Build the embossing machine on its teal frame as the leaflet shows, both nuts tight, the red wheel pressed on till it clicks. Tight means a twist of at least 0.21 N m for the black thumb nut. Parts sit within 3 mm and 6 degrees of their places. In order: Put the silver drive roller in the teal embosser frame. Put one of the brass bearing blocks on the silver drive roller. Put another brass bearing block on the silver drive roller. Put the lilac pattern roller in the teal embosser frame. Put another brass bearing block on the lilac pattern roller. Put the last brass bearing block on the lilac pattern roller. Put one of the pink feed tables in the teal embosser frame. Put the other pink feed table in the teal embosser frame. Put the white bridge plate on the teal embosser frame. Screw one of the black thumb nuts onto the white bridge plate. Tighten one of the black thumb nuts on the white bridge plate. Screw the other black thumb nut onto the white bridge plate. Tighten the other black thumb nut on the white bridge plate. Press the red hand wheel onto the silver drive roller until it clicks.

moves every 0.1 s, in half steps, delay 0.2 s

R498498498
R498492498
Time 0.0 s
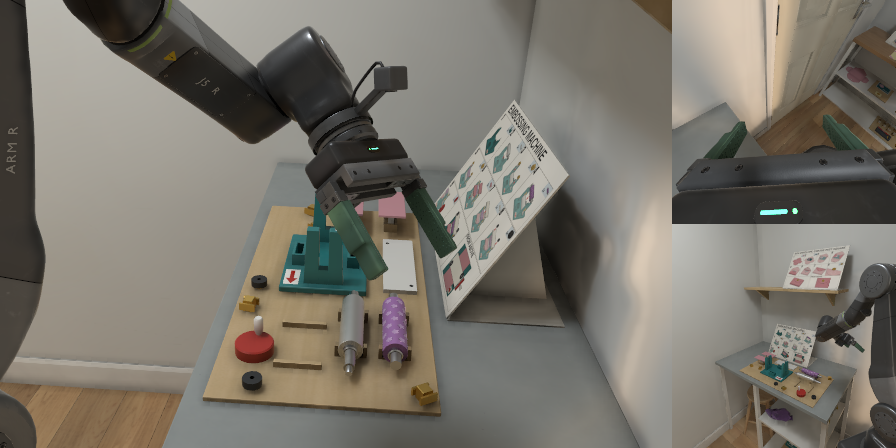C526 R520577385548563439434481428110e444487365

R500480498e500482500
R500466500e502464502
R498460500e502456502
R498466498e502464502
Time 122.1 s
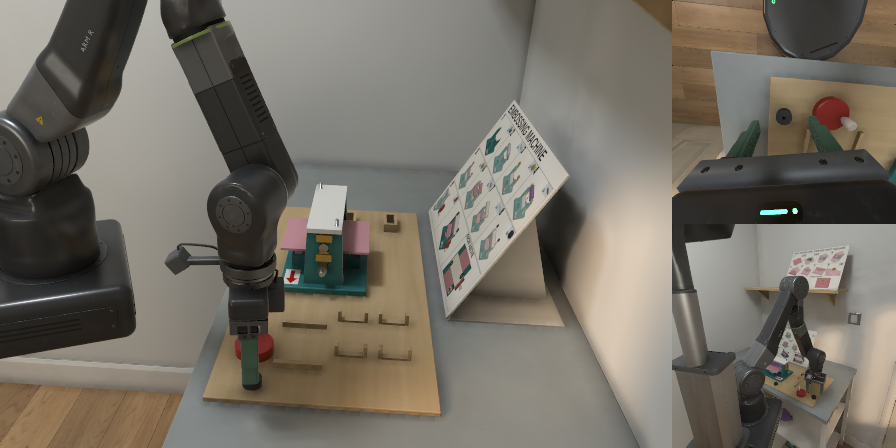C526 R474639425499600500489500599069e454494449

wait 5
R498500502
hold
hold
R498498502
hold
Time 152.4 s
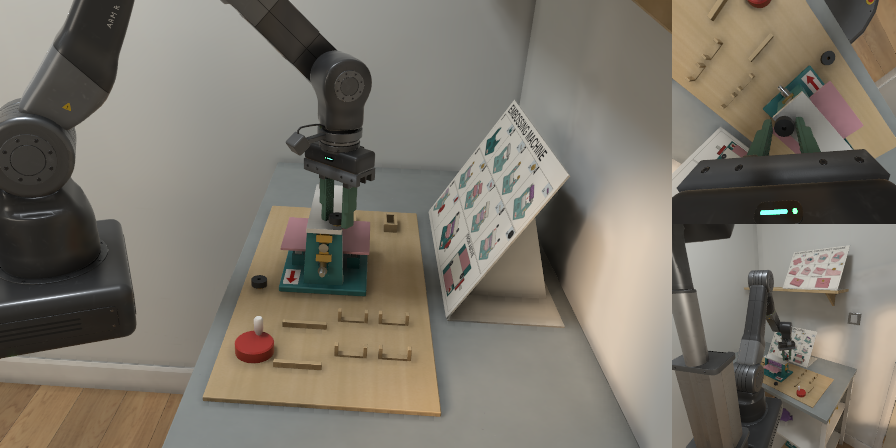C526 R503617489500600500419500559033e444487486

R498498500500398498500
R498498500498398498500
R498498500498396500500
R498498500500396500500
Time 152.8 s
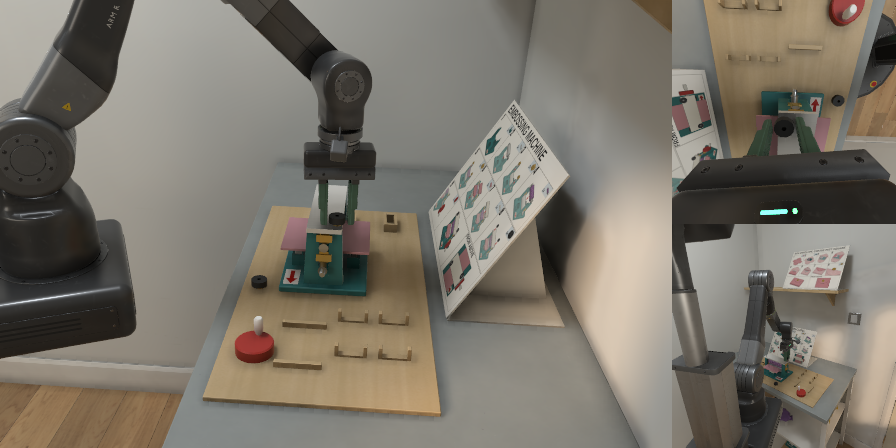C526 R503617489500600500401500484033e444487486

R498500500500398500500
R498500498500398500500
R498498500500420500500
R498498500500462498500
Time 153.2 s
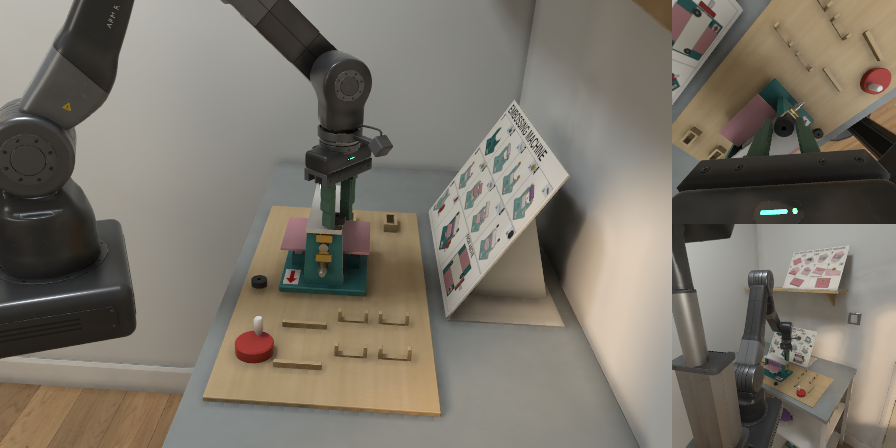C526 R503617489500600500441500419033e444487487

hold
hold
hold
R498498498500500500467
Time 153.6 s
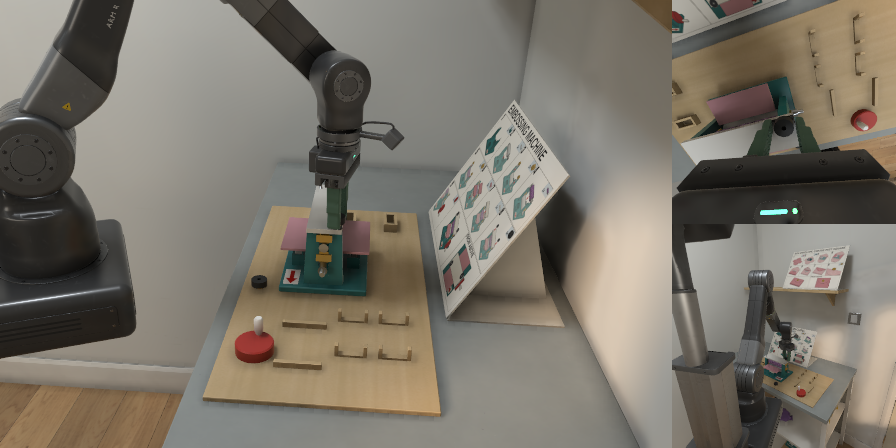C526 R503617489501600500474500403033e444487486

hold
hold
hold
hold
hold
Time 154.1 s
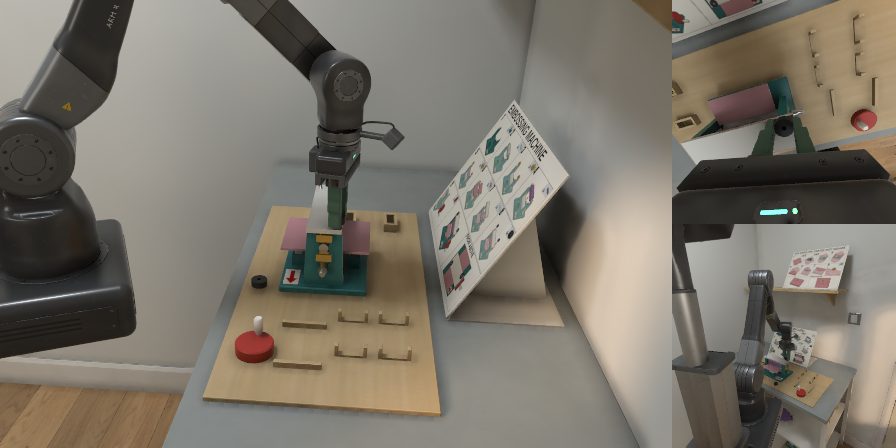C526 R503617489501600500474500403025e444487486

R498500498500524500500
R498500498500566500500
R498500498500594500500
R498500498500602500500
R498500500502604500500
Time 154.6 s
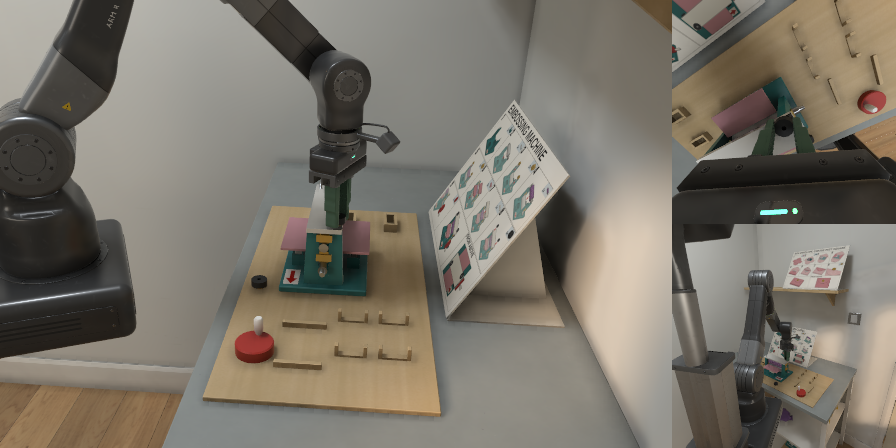C526 R503617489501600500445500417025e444487486

R498500500502604500500
R498500500502602500500
R498500500502602500500
R498500500502604500500
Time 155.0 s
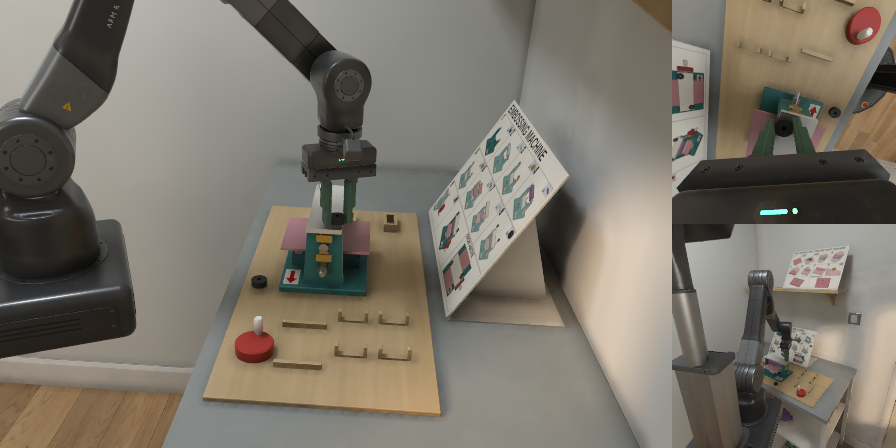C526 R503617489501600499402500481025e444487487

R498500500502604500500
R498500500502602498500
R498500500502602498500
R498500498502604498500
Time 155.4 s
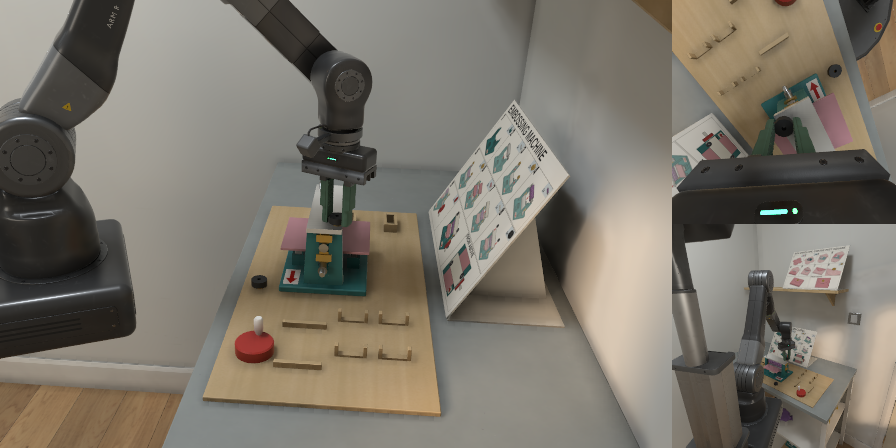C526 R503617489500600499417500556025e444487487

R498500498502604498500
R498500498502602498500
R498500500502602500500
R498500500502602500500
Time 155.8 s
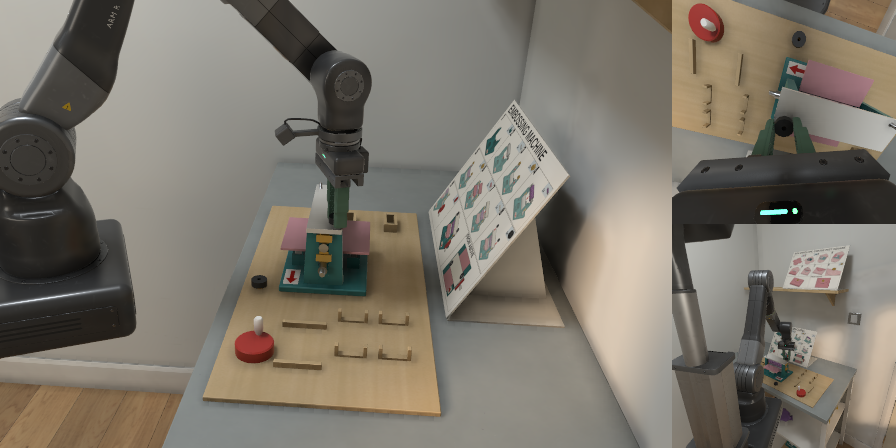C526 R503617489500600500481500598025e444487487

R498500498502602500500
R498500498502604498500
R498500498502604498500
R498500498502602498500
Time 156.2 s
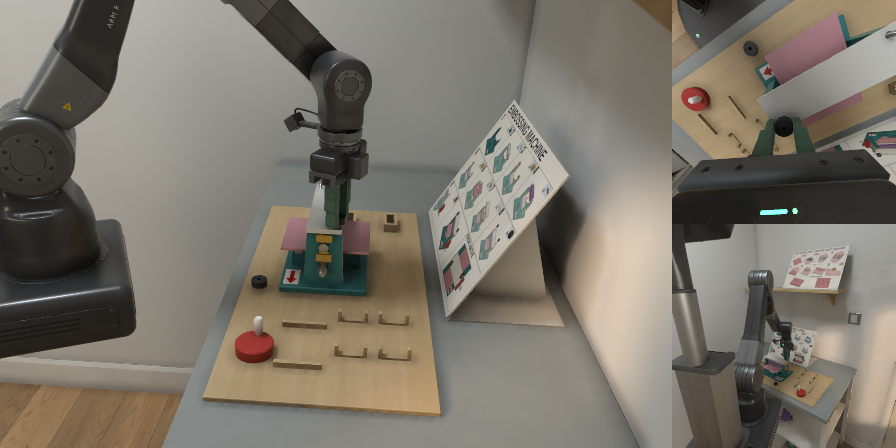C526 R503617489500600500555500583025e444487487

R498500498502602498500
R498500498502604498500
R498500498502604498500
R498500498502602498500
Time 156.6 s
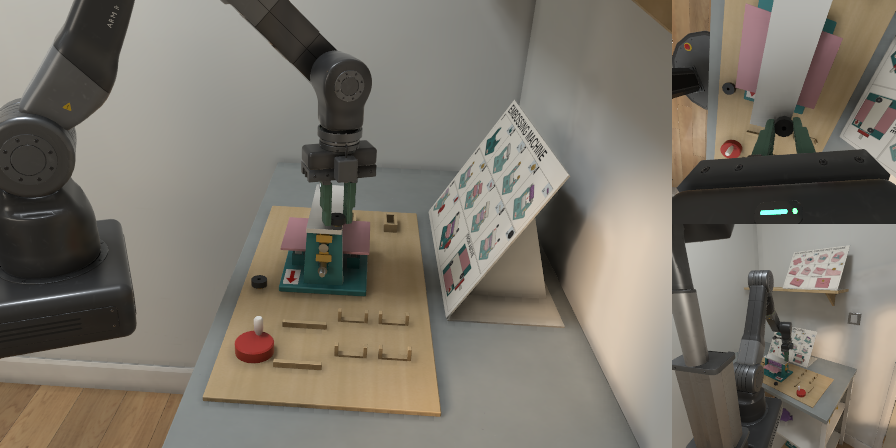C526 R503617489500600500598500520025e444487487

R498500498502602498500
R498500498500604498500
R498500498500604500500
R498500498500580500500
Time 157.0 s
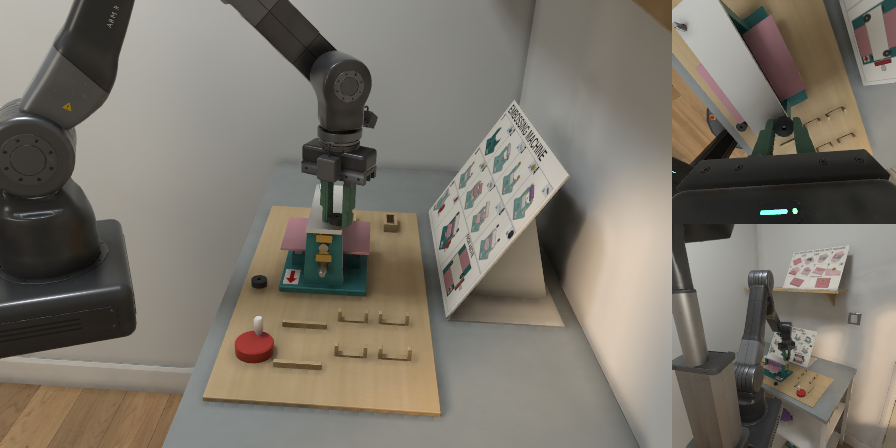C526 R503617489501600500583500445025e444487487

R498500498500538500500
hold
hold
R498500498500498500510
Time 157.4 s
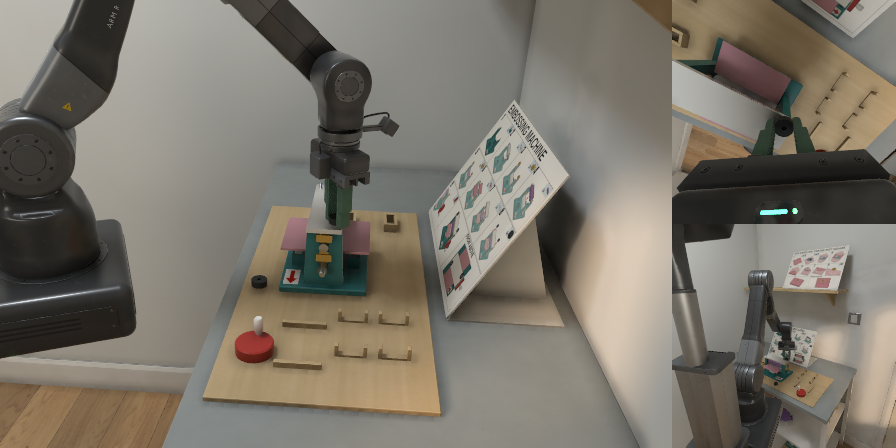C526 R503617489500600500549500413025e444487487

R498500498500498500508
hold
hold
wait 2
R498498500500494498500
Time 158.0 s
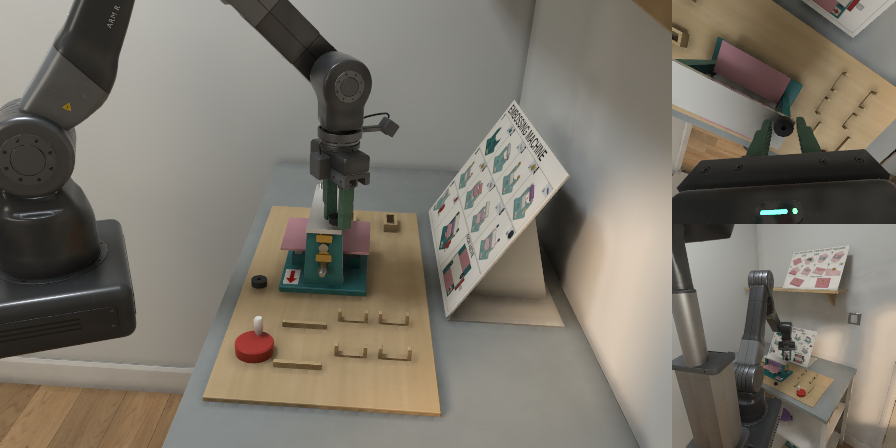C526 R503617489500600500550500413033e444487487

R498498500500458498500
R498498500500418500500
R498498500500400500500
R498498500500396500500
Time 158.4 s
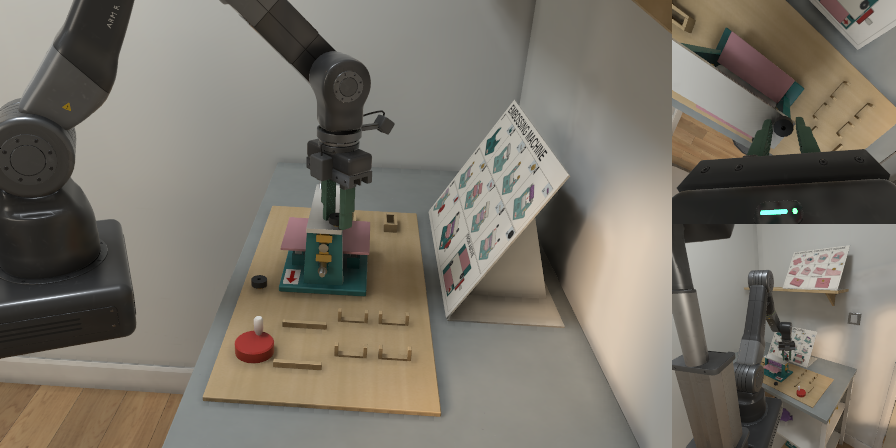C526 R503617489501600500568499427033e444487487

R498498500498396500500
R498500500498398500500
R498500500500398500500
R498498498500398500500
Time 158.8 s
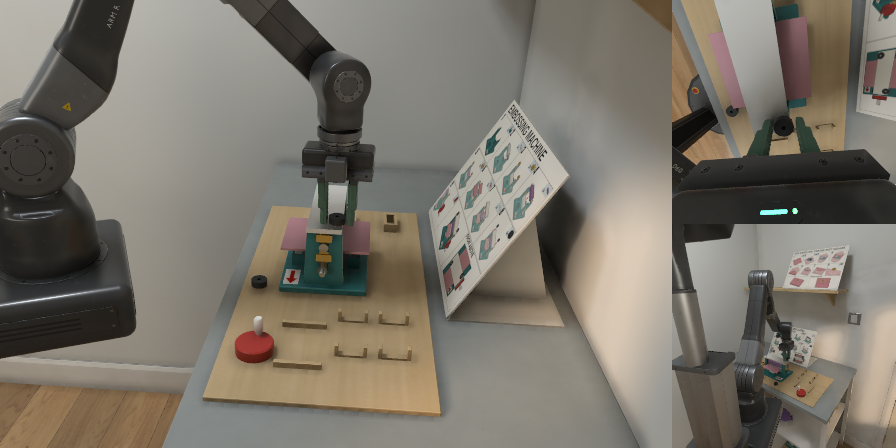C526 R503617489501600500600499496033e444487487

R498498498500398500500
R498498500500396500500
R498498500500396500500
R498498500498398500500
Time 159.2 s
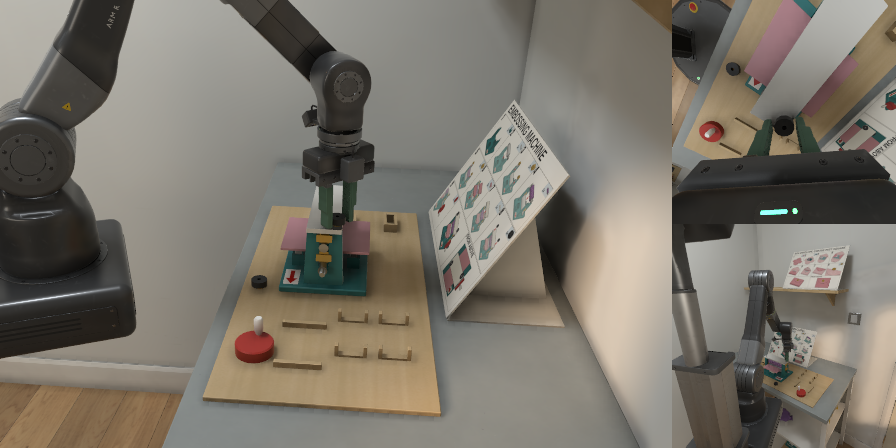C526 R503617489501600500574499568033e444487486

R498500500498398500500
R498500500500396500500
R498498500500396500500
R498498500500398500500
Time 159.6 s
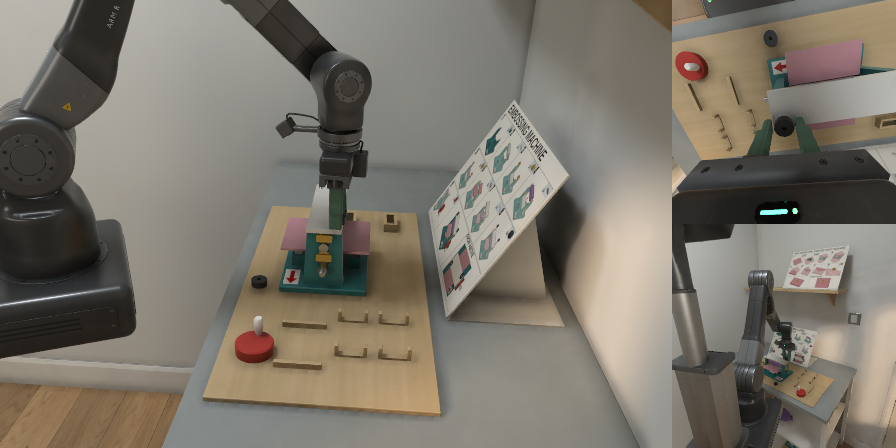C526 R503617489500600500504500600033e444487487

R498498500500398500500
R498500498500398498500
R498498498498398498500
R498498500498398500500
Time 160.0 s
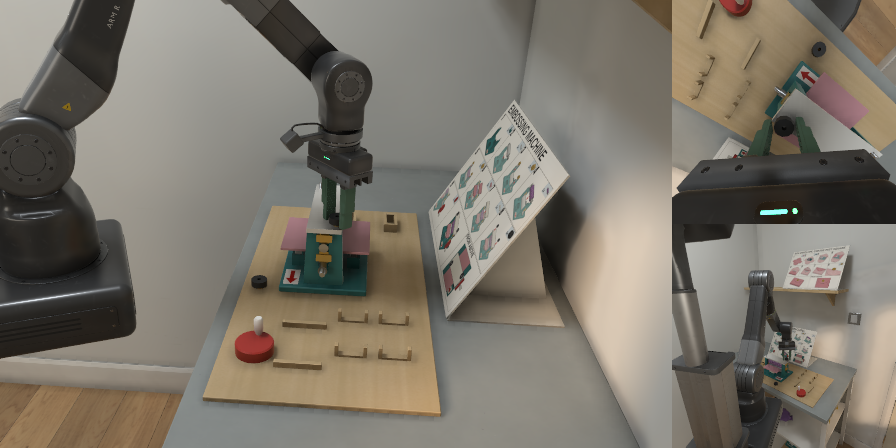C526 R503617489500600501432500573033e444487486

R498498500500396500500
R498500500500396500500
R498500500498398500500
R498498500498398500500
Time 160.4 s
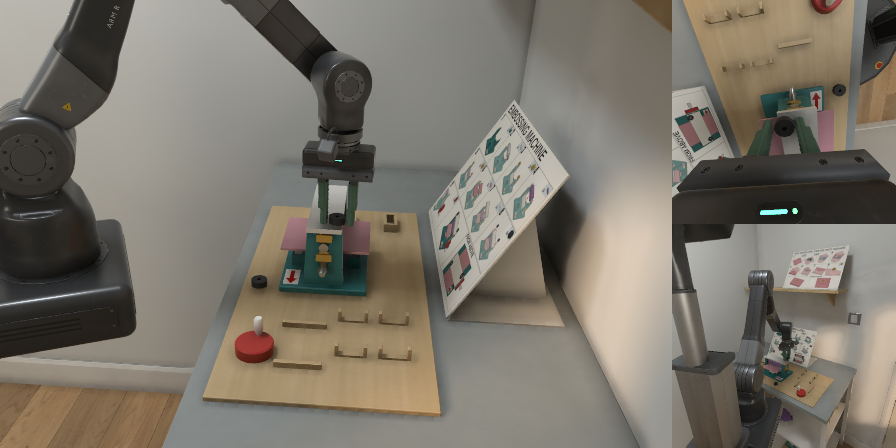C526 R503617489500600500400500504033e444487486

R498498498500398500500
R498498498500398500500
R498498500500396498500
R498498500500404498500
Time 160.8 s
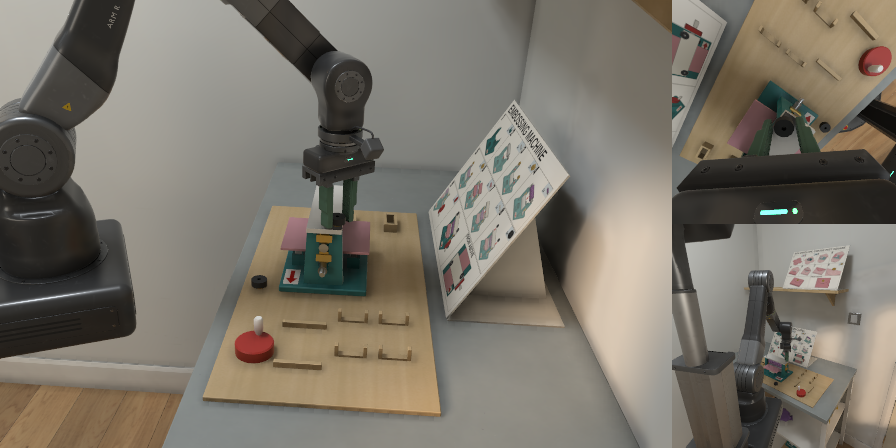C526 R503617489500600500426500432033e444487487

R498500500500442500500
R498500500500480500500
hold
hold
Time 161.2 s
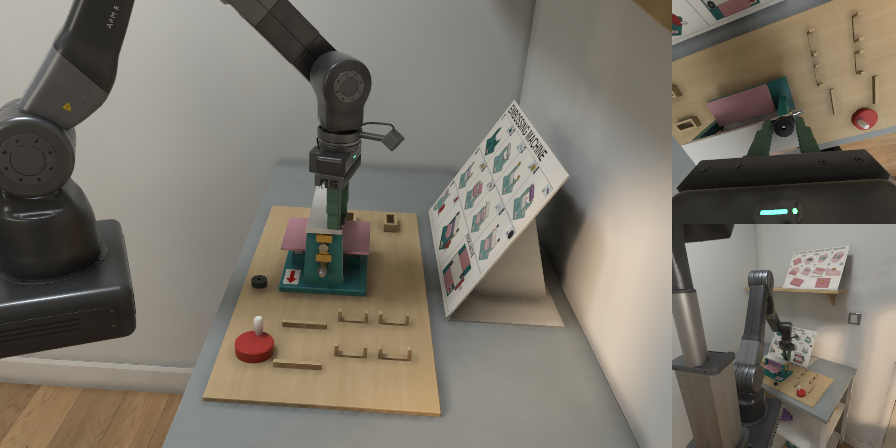C526 R503617489501600500474500404033e444487487

R498498498500500500467
hold
hold
hold
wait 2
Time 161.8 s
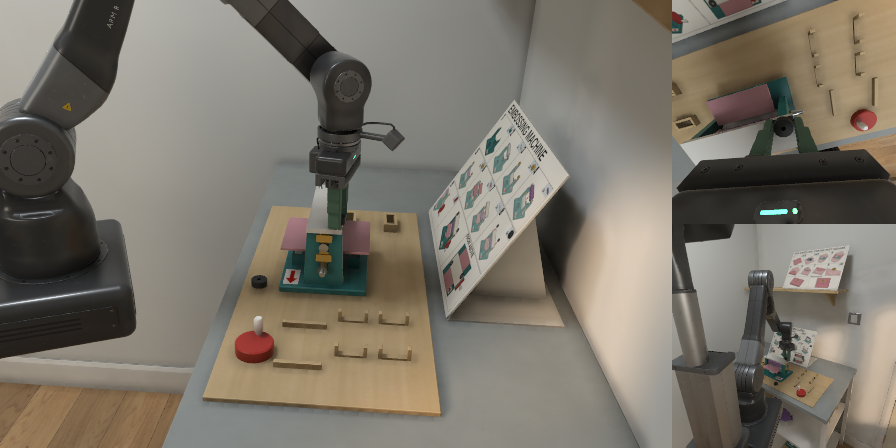C526 R503617489501600500474500403025e444487487

R496498500500508500500
R496500500500546500500
R496500498500586500500
R498500498500606500500
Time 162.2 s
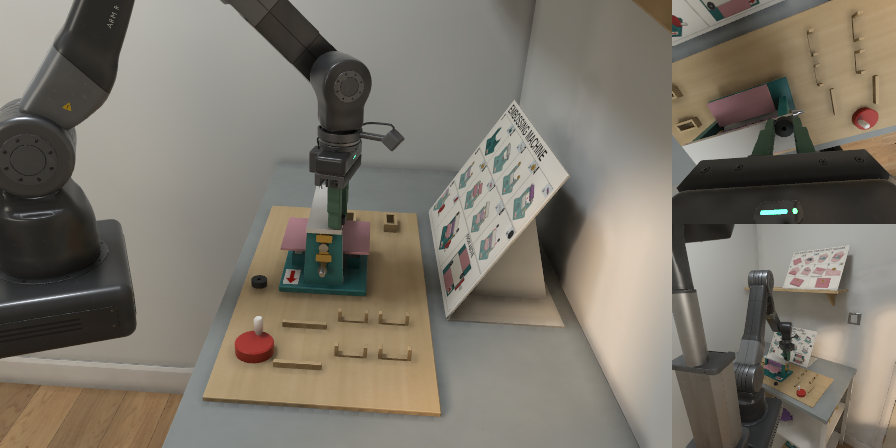C526 R503617489501600500467500405025e444487487

R498500500502610500500
R498500500502608500500
R498500500502608500500
R498500500502608500500
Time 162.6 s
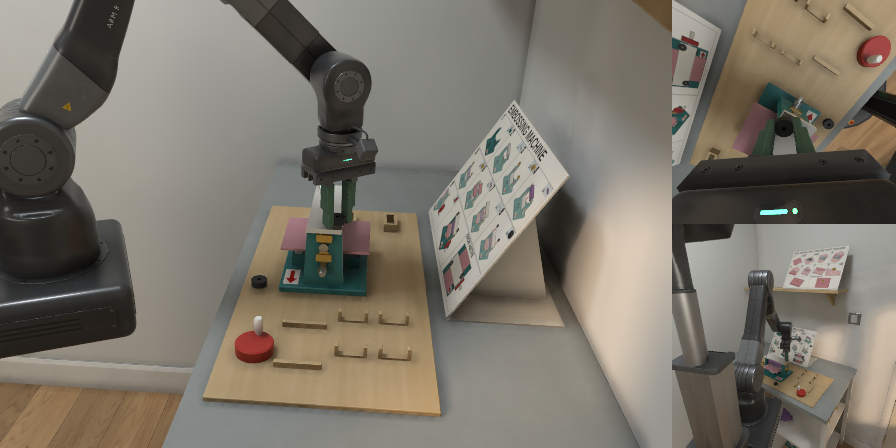C526 R503617489501600500410500457025e444487487

R498500500502608500500
R498500500502608500500
R498500500502608498500
R498500500502610498500
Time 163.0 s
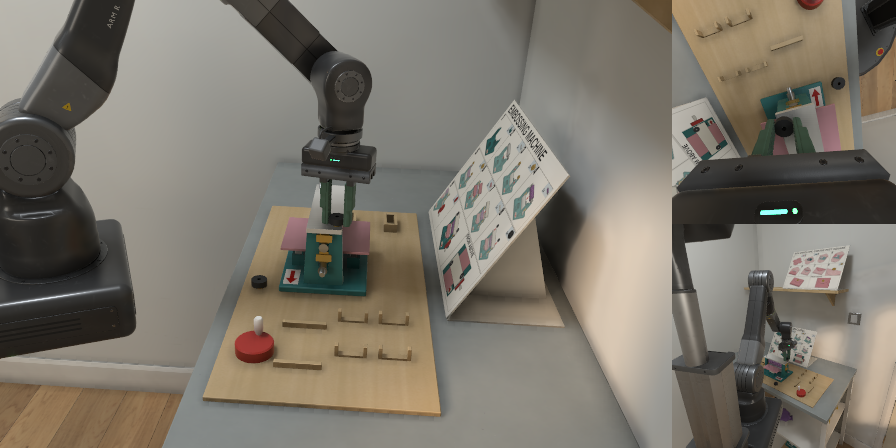C526 R503617489500600499407500537025e444487487

R500500500502610498500
R500500500502608498500
R500500500502608498500
R500500500502608498500
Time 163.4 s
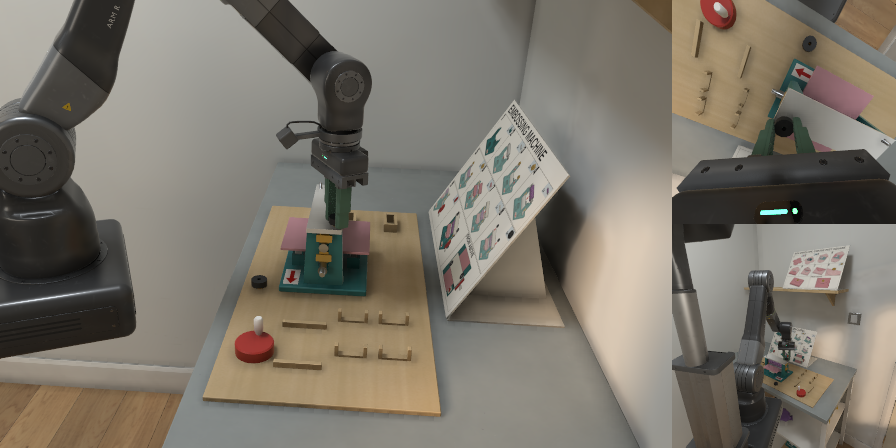C526 R503617489500600500464500593025e444487487

R500500498502608498500
R500500498502608498500
R500500498502608498500
R500500498502608498500
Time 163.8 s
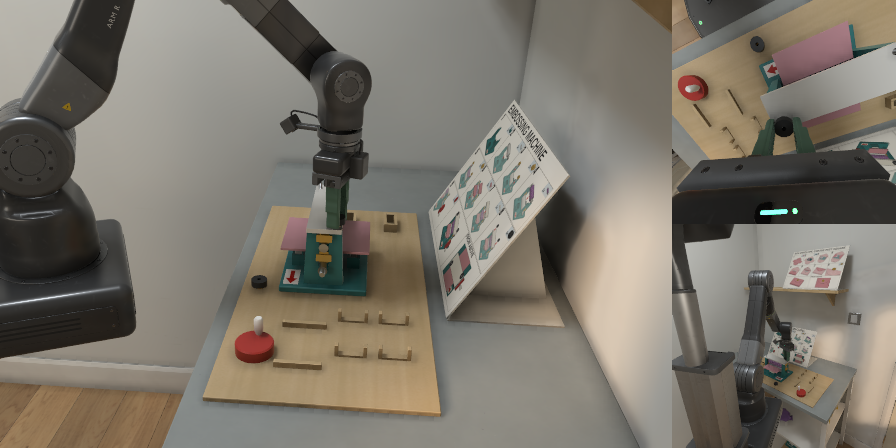C526 R503617489500600500544500590025e444487487

R500500498502608498500
R500500498502608498500
R498500498502610498500
R498500498502610498500
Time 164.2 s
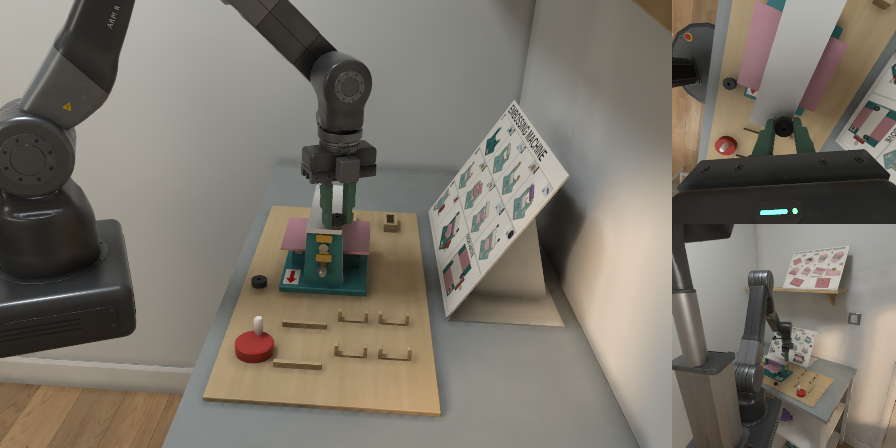C526 R503617489500600500596500528025e444487487

R498500498500602498500
R498498498500568498500
R498498498500532498500
R498498498500514498500
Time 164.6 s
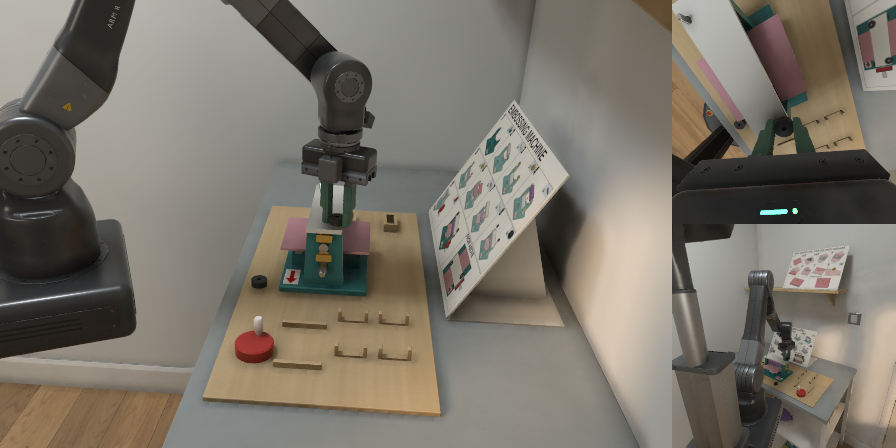C526 R503617489500600500588500453025e444487487

R498498498500510498500
hold
hold
R498498498500524498500
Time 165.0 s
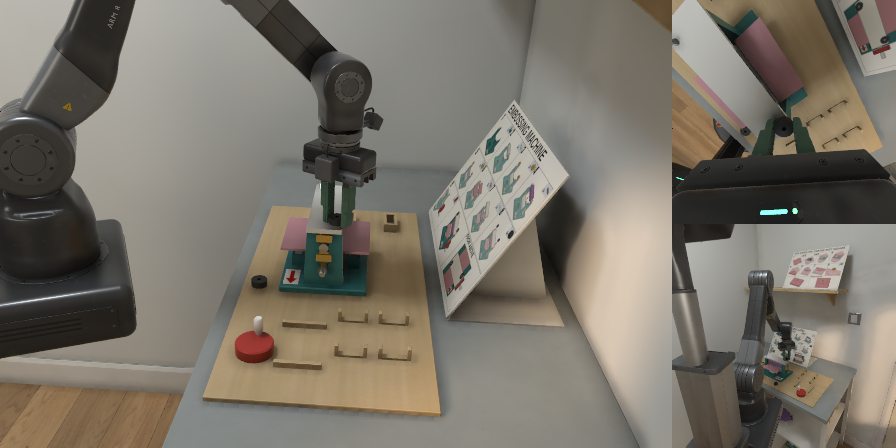C526 R503617489500600500582500443025e444487487

R498498498500546498500
R498498498500538498500
R498498498500522498500
R498498498500514500500
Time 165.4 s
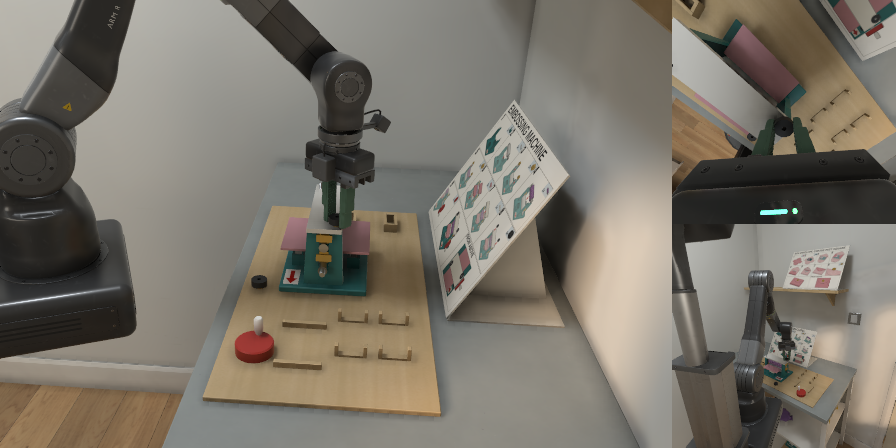C526 R503617489500600500568500427025e444487487

R498498498500508500500
R498498498500504498500
hold
hold
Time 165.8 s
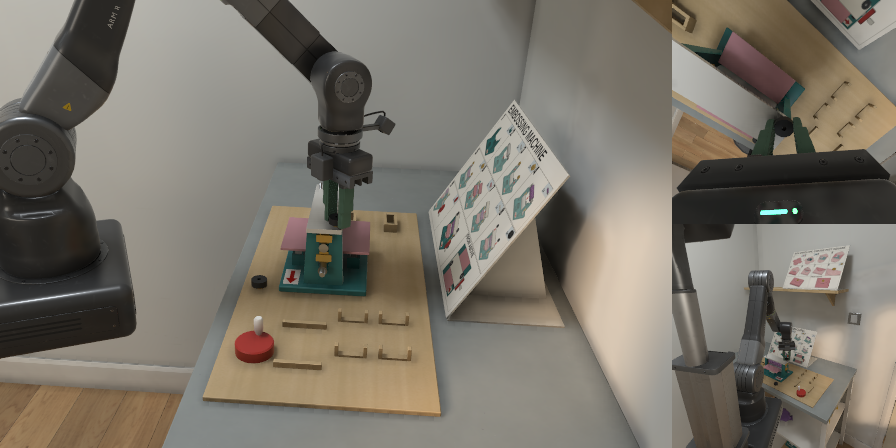C526 R503617489501600500561500421025e444487487

R498498498500500500510
R498498498500498500508
hold
hold
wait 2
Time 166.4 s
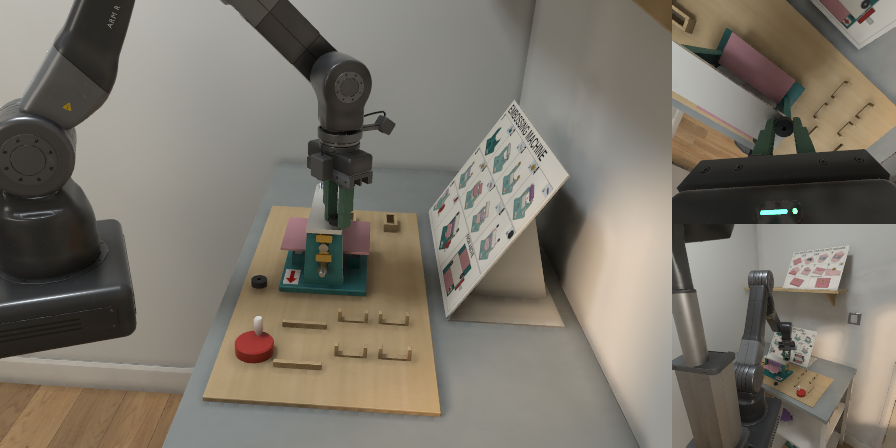C526 R503617489501600500561500421029e444487487

R498500500500494500500
R498500500500456500500
R498498500500418500500
R498498500500400498500
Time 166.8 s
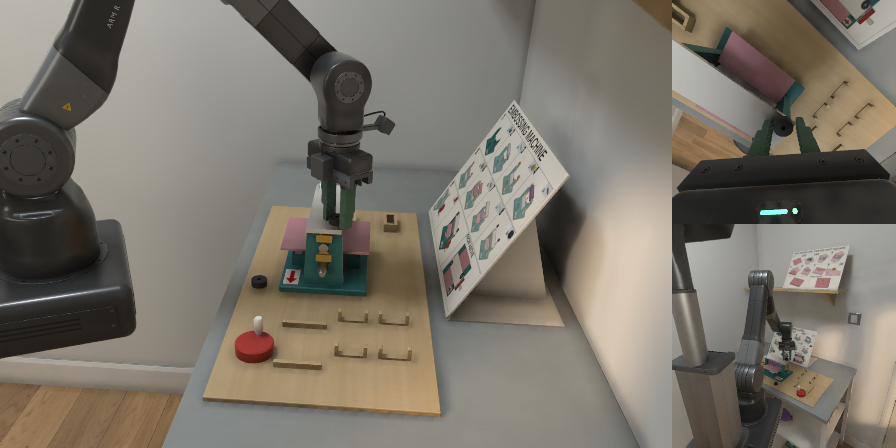C526 R503617489500600500562500422033e444487487

R498498500500404498500
R498498500498440500500
hold
R498500500500498500500
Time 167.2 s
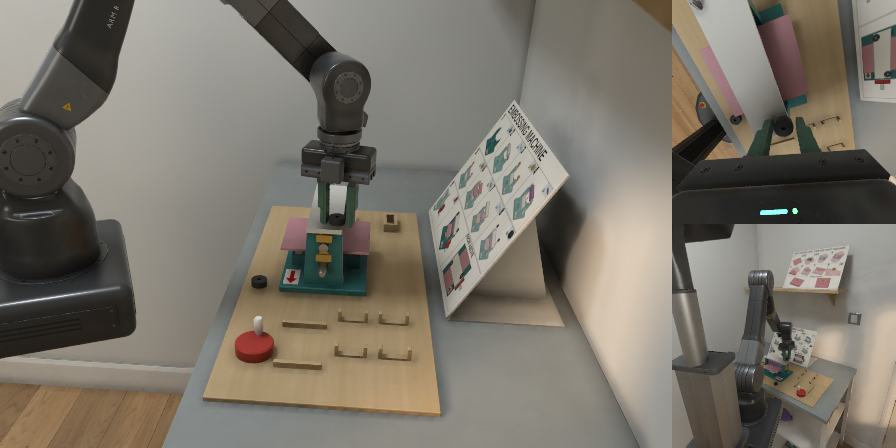C526 R503617489501600501598499478033e444487486

hold
R496498498500500500467
hold
hold
hold
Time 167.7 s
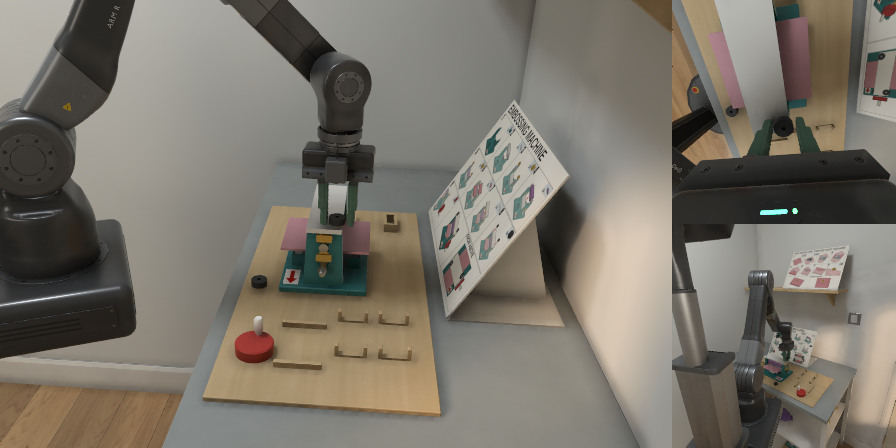C526 R503617489501600500599499487033e444487487

R498500500500504500500
R498500500500526500500
R498500500500546500500
R498500500502538500500
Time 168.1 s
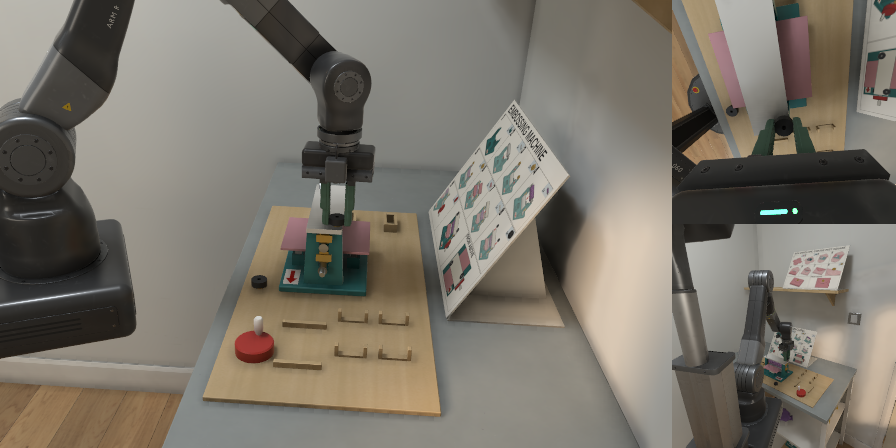C526 R503617489501600500599499486025e444487487

R498500500500522500500
R498500500500514500500
R498500500500510500500
hold
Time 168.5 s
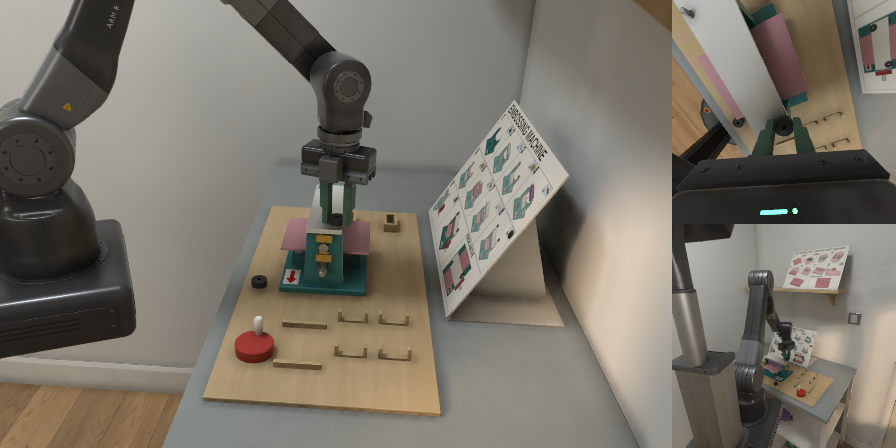C526 R503617489501600500592499461025e444487487

hold
R498500500500526500500
R498500500500548500500
R498500500500538500500
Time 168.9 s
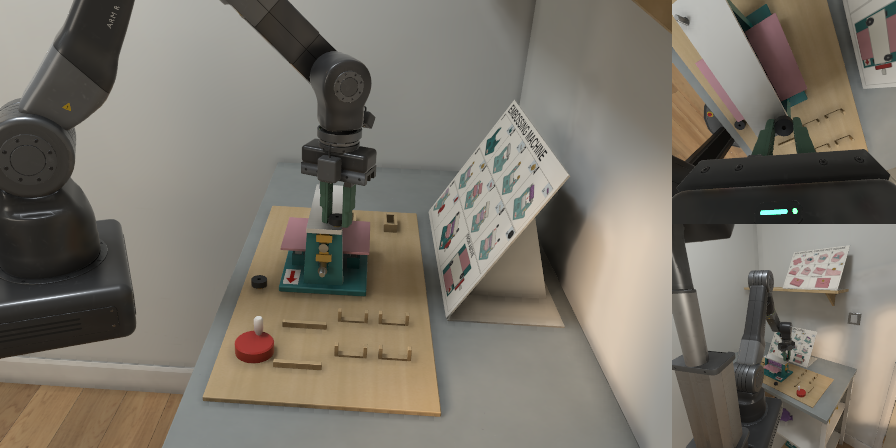C526 R503617489501600500590499457025e444487487

R498500500500522500500
R500500500500514500500
R500500500500510500500
hold
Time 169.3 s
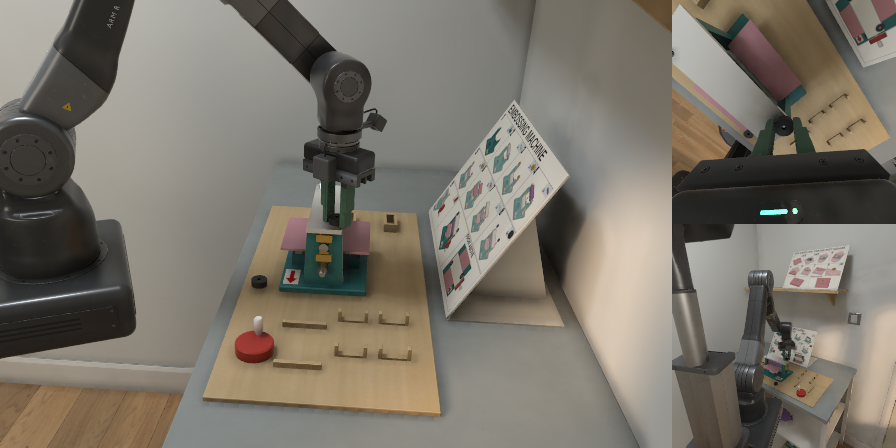C526 R503617489500600500576499434025e444487487

hold
R498500500500522498500
R498500500502540498500
R500500500502534500500
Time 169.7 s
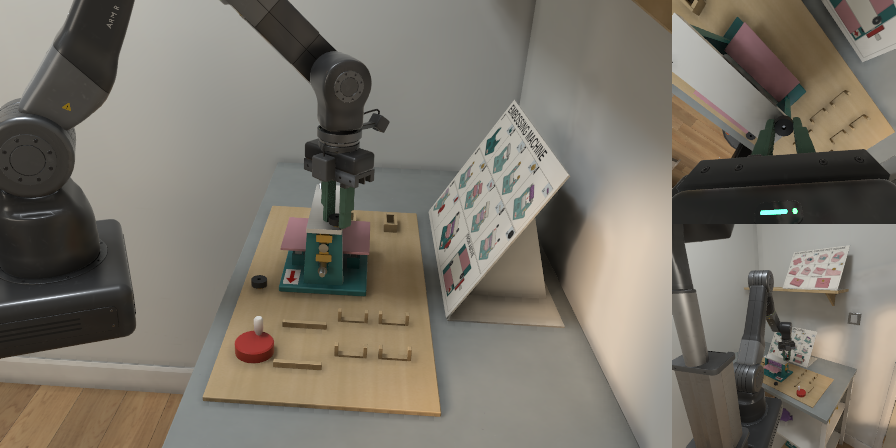C526 R503617489500600500573499431025e444487487

R500500500500520500500
R500500500500514500500
R500500500500510500500
hold
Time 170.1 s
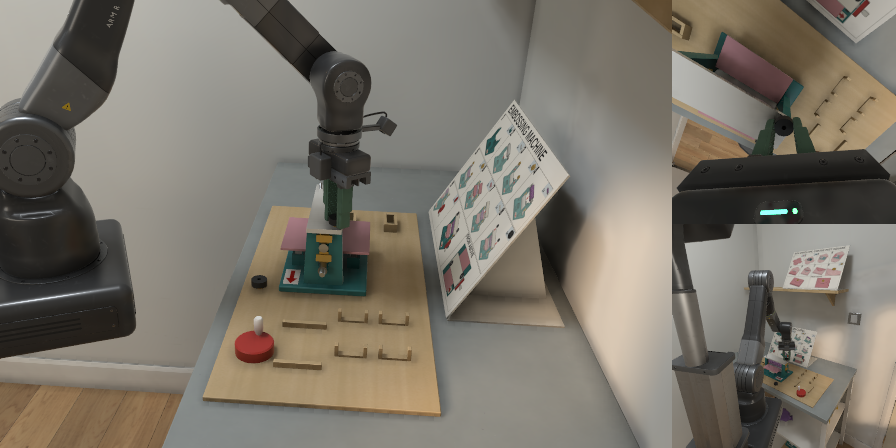C526 R503617489501600500555500416025e444487487

hold
R500500500500500500510
R500500500500500500508
hold
hold
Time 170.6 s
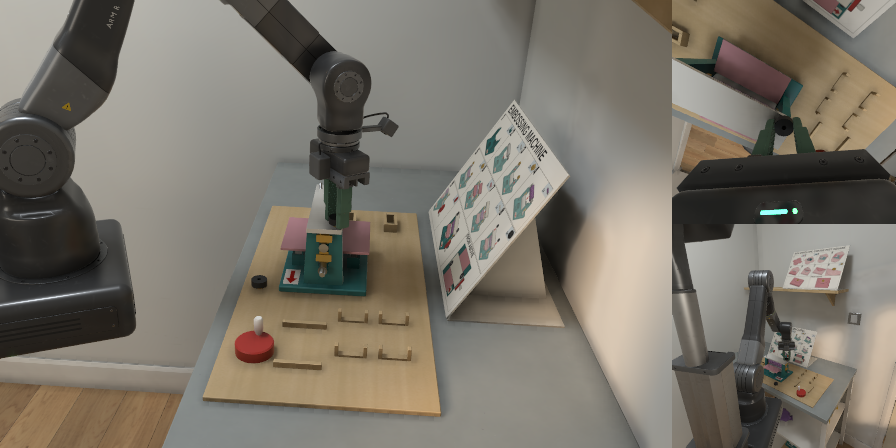C526 R503617489501600500550500414025e444487487

hold
hold
R496498498500492498500
R498498498500456498500
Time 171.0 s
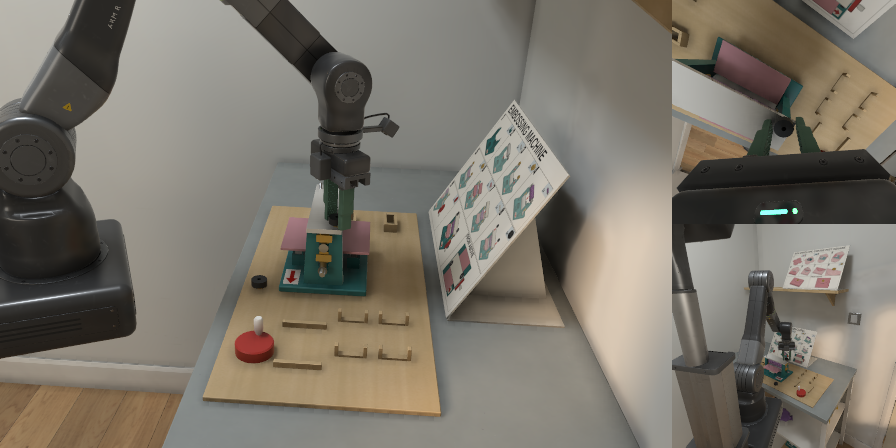C526 R503618489500600500551500414033e444487487

R498498500500418500500
R498498500500402500500
R498498500500398500500
R498498500498396500500
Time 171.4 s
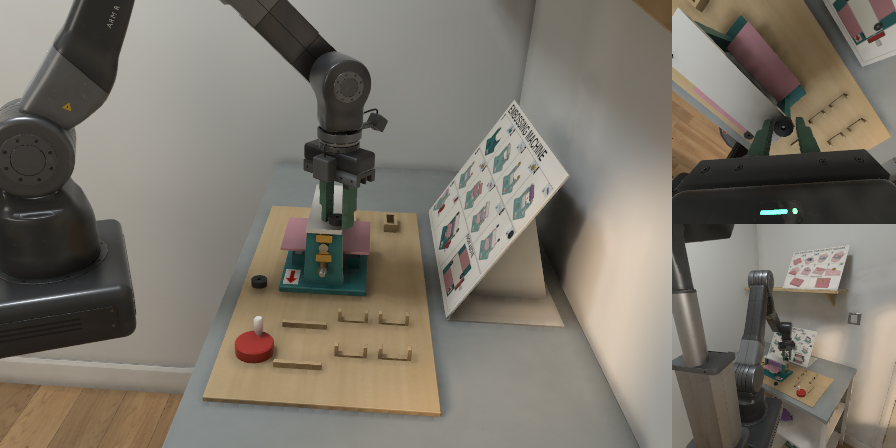C526 R503617489501600500581499442033e444487487

R498500500498396500500
R496500500500398500500
R498498498500398500500
R498498498500398500500
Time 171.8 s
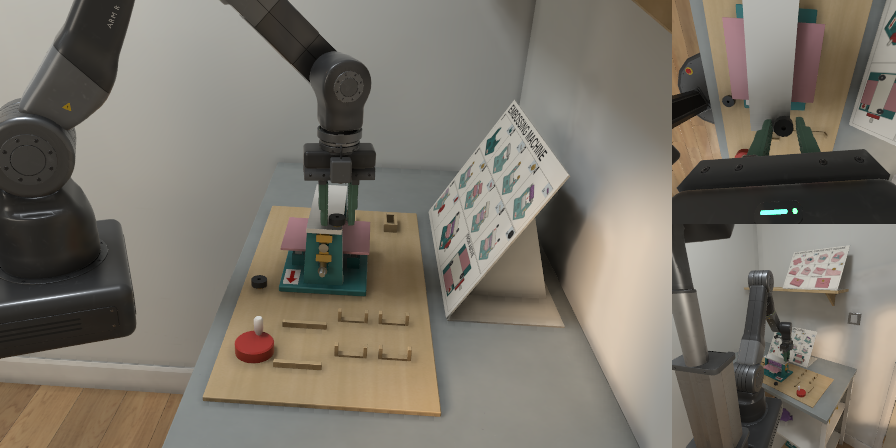C526 R503618489501600500599499517033e444487487

R498500500500398500500
R498500500498396500500
R498498500498396500500
R498498500500398500500
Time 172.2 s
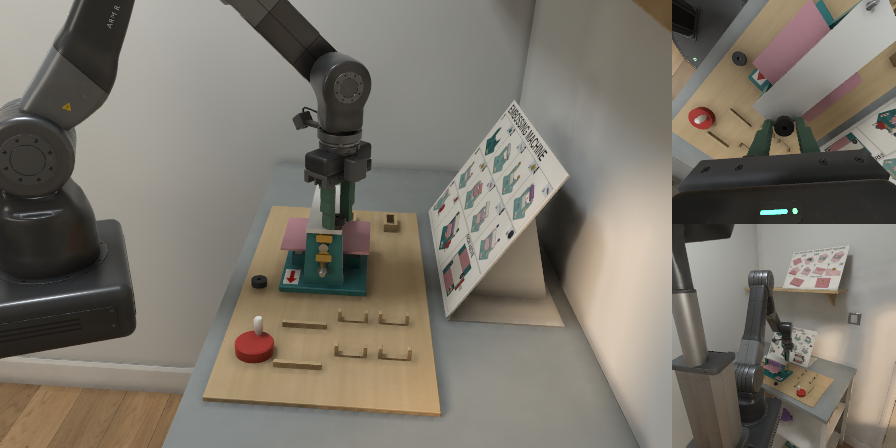C526 R503618489501600501558499581033e444487486

R498498500500398500500
R498498500500398500500
R498498500500396500500
R498500498500396498500
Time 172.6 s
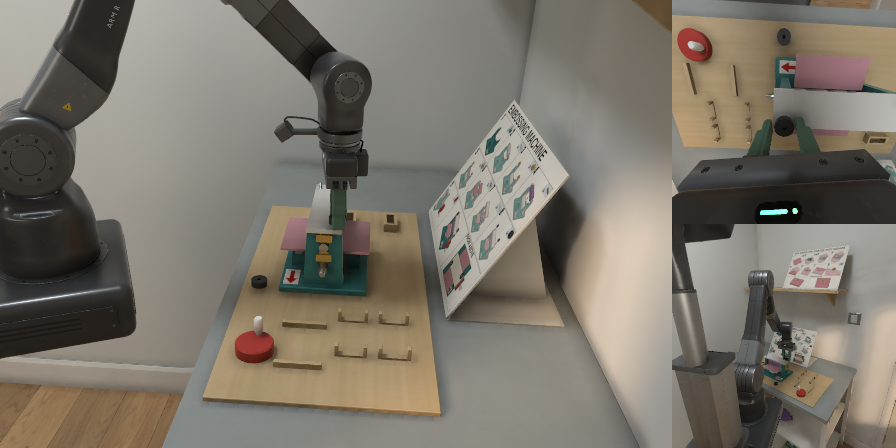C526 R503617489500600500484500599033e444487487

R498500498498398498500
R498498500498398500500
R498498500498398500500
R498498500500398500500
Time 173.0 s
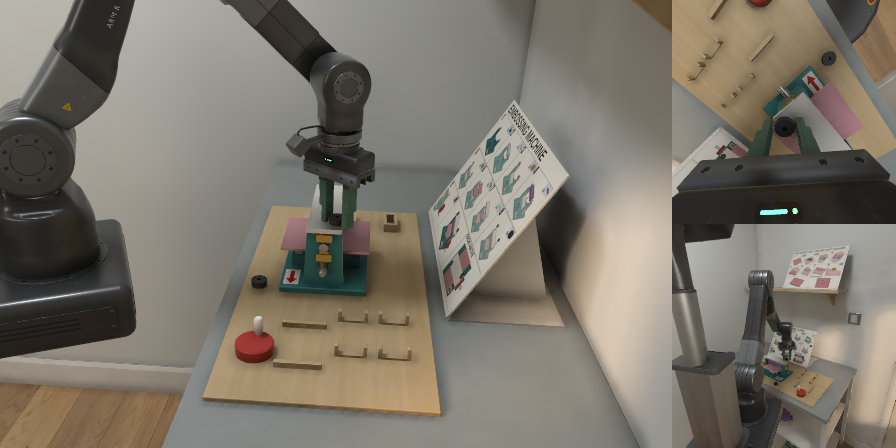C526 R503618489501600500419500558033e444487486

R498498500500396500500
R498498498500396500500
R498500500500404500500
R498500500500442498500
